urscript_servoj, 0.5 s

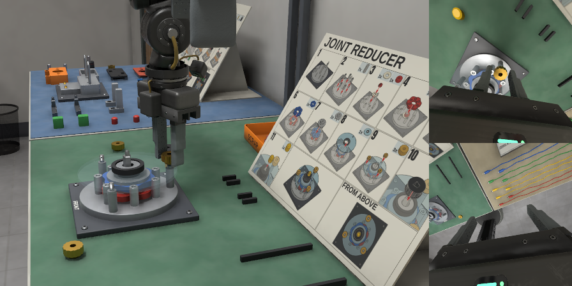R joints 143 33 -131 90 -84 42 134, 517 -350 370, 0 0 -100, 0 -100 0, 110. L joints 110 16 -128 101 -55 13 -155, 529 167 82, 0 0 -100, 54 -84 0, 36. Torso joints 747. Base. Camera 481 -652 398, 14 93 -34, 99 -15 1
servoj([2.4924, 0.5674, -2.2907, 1.5753, -1.4633, 0.7367, 2.3358]) # right
rq_move(0) # right
servoj([1.9145, 0.2870, -2.2394, 1.7541, -0.9602, 0.2271, -2.7115]) # left
rq_move(172) # left
set_torso([0.747])
set_base([0.000, 0.000, 0.0000])

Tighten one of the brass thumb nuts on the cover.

servoj([1.8699, 0.3180, -2.1514, 1.7413, -1.0499, 0.2023, -2.1347]) # left
